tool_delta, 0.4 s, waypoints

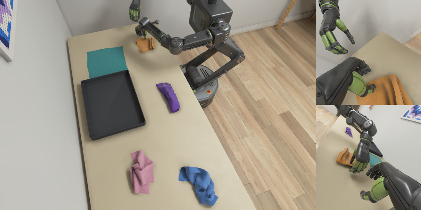R -160 950 1398, -3 96 -26, -19 -26 -95, 49, tips 15 15 125, 21 79 126, 4 79 125, -13 79 122, -28 81 109. L -110 1026 1280, 0 100 1, 33 1 -94, 40, tips 15 -19 124, 21 -74 126, 4 -75 125, -12 -75 122, -28 -77 109. Base. Camera 1835, 0 85 52, 100 0 0

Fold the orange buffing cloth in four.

R499500500501500501499t500500500i500500500m500499500r500500500l500499500 L500494489498500500505t500503500i500497500m500498500r500497500l500497500 B500500500
